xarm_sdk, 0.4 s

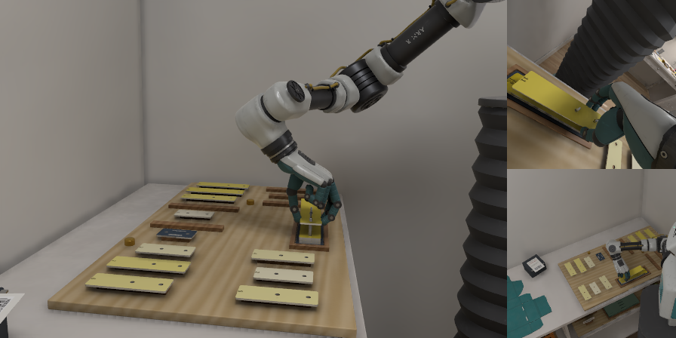R 243 -399 69, -3 0 -100, -57 82 2, 36, tips 14 20 124, 23 71 126, 7 71 126, -10 43 56, -22 42 51. Base. Camera 983 113 341, -73 -66 -20, -68 74 2
arm.set_servo_cartesian([242.8, -399.3, 69.0, 178.9, -1.7, -145.0])
arm.set_gripper_position(322)
arm.move_thumb(13.7, 20.0, 124.3)
arm.move_index(23.4, 71.2, 125.6)
arm.move_middle(7.1, 71.4, 126.0)
arm.move_ring(-10.3, 43.0, 56.1)
arm.move_little(-21.9, 41.8, 50.8)
base.move(0.0, 0.0, 0.0)

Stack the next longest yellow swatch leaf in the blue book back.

arm.set_servo_cartesian([242.7, -399.2, 58.7, 178.9, -1.7, -145.0])
arm.set_gripper_position(189)
arm.move_thumb(16.5, 44.0, 118.3)
arm.move_index(22.6, 59.2, 123.3)
arm.move_middle(5.6, 58.7, 121.5)
arm.move_ring(-10.4, 43.3, 56.0)
arm.move_little(-21.5, 41.8, 50.7)
base.move(0.0, 0.1, 0.0)
